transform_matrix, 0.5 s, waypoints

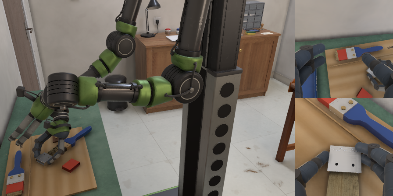R 579 3 29, 59 43 -68, 69 -70 16, 44, tips 0 -32 146, 12 27 146, -12 33 147. L 607 147 243, 68 -18 -71, -26 -97 0, 61, tips 0 39 146, 12 -39 147, -12 -39 147. Base. Camera 472 885 677, -30 -84 -45, -94 34 -1
right matrix: 0.415 0.693 0.590 0.579 0.566 -0.704 0.429 0.003 0.712 0.156 -0.684 0.029; gripper: 0.044; thumb: 0.000 -0.032 0.146; index: 0.012 0.027 0.146; middle: -0.012 0.033 0.147
left matrix: 0.683 -0.256 0.684 0.607 -0.182 -0.967 -0.181 0.147 0.707 -0.001 -0.707 0.243; gripper: 0.061; thumb: 0.000 0.039 0.146; index: 0.012 -0.039 0.147; middle: -0.012 -0.039 0.147
base: 0.000 0.000 0.000

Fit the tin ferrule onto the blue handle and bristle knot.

right matrix: 0.436 0.698 0.568 0.558 0.584 -0.700 0.412 -0.013 0.685 0.152 -0.713 0.029; gripper: 0.028; thumb: 0.000 -0.025 0.144; index: 0.012 0.025 0.146; middle: -0.012 0.023 0.146
left matrix: 0.683 -0.256 0.684 0.607 -0.182 -0.967 -0.180 0.146 0.707 -0.001 -0.707 0.243
